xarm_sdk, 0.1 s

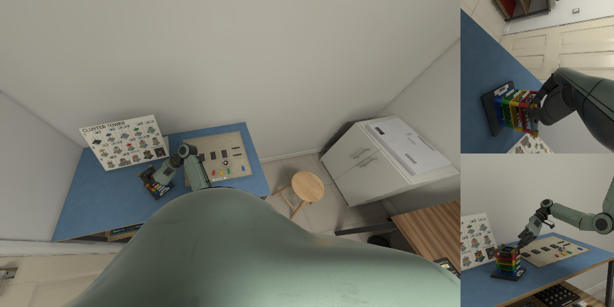R 506 295 156, 41 58 -70, -82 58 1, 2, tips 18 39 148, 23 69 150, 8 52 80, -14 49 72. Base. Camera 95 -16 941, 52 -11 -85, -20 -98 0
arm.set_servo_cartesian([505.8, 295.1, 156.4, 179.4, 45.4, -125.7])
arm.set_gripper_position(15)
arm.move_thumb(17.9, 39.3, 148.4)
arm.move_index(22.5, 68.9, 149.9)
arm.move_middle(8.3, 51.8, 79.9)
arm.move_ring(-13.6, 49.1, 71.5)
base.move(0.0, 0.0, 0.0)

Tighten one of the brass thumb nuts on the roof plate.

arm.set_servo_cartesian([507.8, 298.5, 154.9, 180.1, 45.7, -134.6])
arm.set_gripper_position(0)
arm.move_thumb(22.6, 69.2, 136.6)
arm.move_index(26.4, 41.3, 137.3)
arm.move_middle(8.2, 51.6, 77.2)
arm.move_ring(-13.6, 49.9, 68.8)
base.move(0.1, 0.0, 0.0)
